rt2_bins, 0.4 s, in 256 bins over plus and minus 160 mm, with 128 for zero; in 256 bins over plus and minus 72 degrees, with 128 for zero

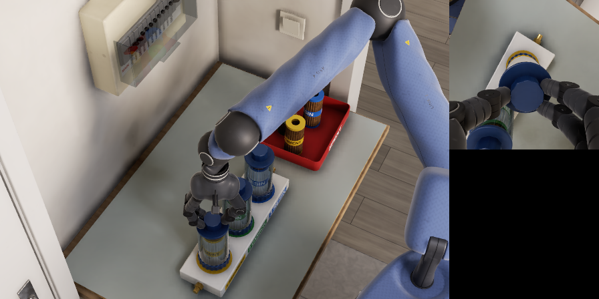R 512 180 1088, 3 3 -100, 58 82 4, 33, tips 0 -27 176, 15 30 178, -15 27 178. Camera -287 648 2472, 54 -34 -77, -55 -84 -1

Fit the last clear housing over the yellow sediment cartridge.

0 129 128 129 125 129 165 180 128 122 128 128 134 128 128 136 128
